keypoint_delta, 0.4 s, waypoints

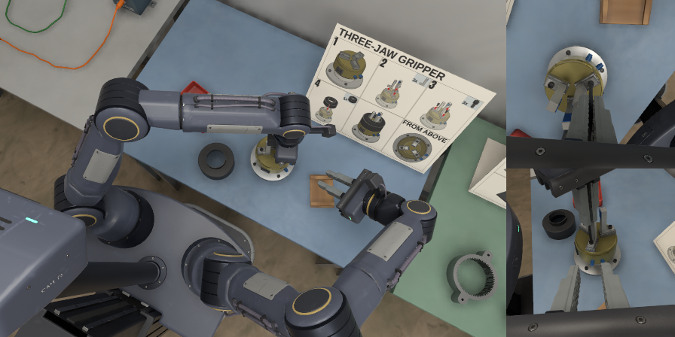R 179 827 196, -63 57 52, 63 0 77, 24. L 79 856 279, 1 100 0, -8 0 -100, 4. Base. Camera 1915, 0 96 26, 100 0 0

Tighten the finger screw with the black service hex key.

R500500500 L500501501485500511514500486 B500500500
